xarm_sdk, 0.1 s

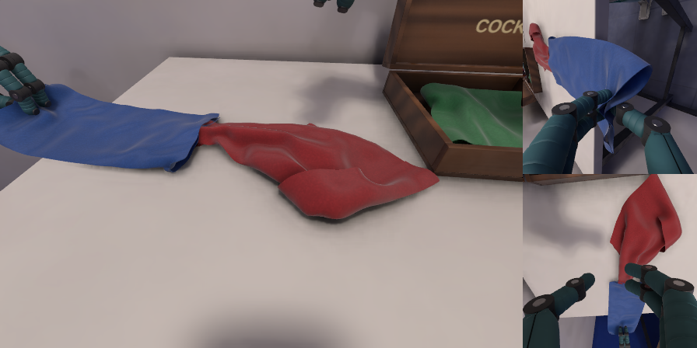R 505 -32 161, 2 17 -98, -100 4 -1, 37, tips 0 -28 145, 12 26 146, -12 27 146. L 485 361 27, -2 -71 -71, 0 71 -71, 0, tips 0 5 146, 12 -5 148, -12 -5 147. Base. Head 6 41. Camera 192 8 184, 75 8 -66, 10 -99 0
right.set_servo_cartesian([504.5, -31.6, 160.6, -179.6, 10.0, -92.5])
right.set_gripper_position(248)
right.move_thumb(0.0, -27.5, 145.0)
right.move_index(11.5, 26.2, 146.4)
right.move_middle(-11.5, 26.5, 146.1)
left.set_servo_cartesian([484.6, 361.3, 27.0, -134.9, -0.5, 179.2])
left.set_gripper_position(0)
left.move_thumb(0.0, 4.9, 145.6)
left.move_index(11.5, -5.3, 147.7)
left.move_middle(-11.5, -5.5, 146.7)
base.move(0.0, 0.0, 0.0)
head.move(5.8, 41.3)

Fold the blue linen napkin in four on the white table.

right.set_servo_cartesian([504.4, -31.5, 160.4, -179.6, 10.0, -92.5])
right.set_gripper_position(250)
right.move_thumb(0.0, -28.0, 145.3)
right.move_index(11.5, 26.1, 146.5)
right.move_middle(-11.5, 26.6, 146.1)
left.set_servo_cartesian([484.9, 378.9, 30.6, -138.4, -0.4, 179.2])
left.move_thumb(0.0, -19.9, 130.2)
left.move_index(11.5, 16.4, 136.1)
left.move_middle(-11.5, 12.8, 137.1)
base.move(-0.1, 0.0, 0.0)
